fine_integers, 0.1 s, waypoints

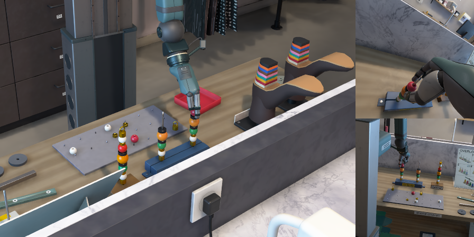R 630 -24 149, 7 19 -98, 94 -34 0, 19, tips 16 24 124, 16 72 125, 6 44 65. Base. Camera 1838 -828 1048, -72 44 -54, 50 86 4
62999,-2384,14898,-24665,-17360,-2477,1913,1572,2374,12444,1608,7172,12541,645,4401,6505,0,0,0

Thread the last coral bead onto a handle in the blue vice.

62696,-2901,14898,-24752,-17223,-2424,2054,1474,2220,12443,1516,7135,12537,644,4387,7318,0,0,-3
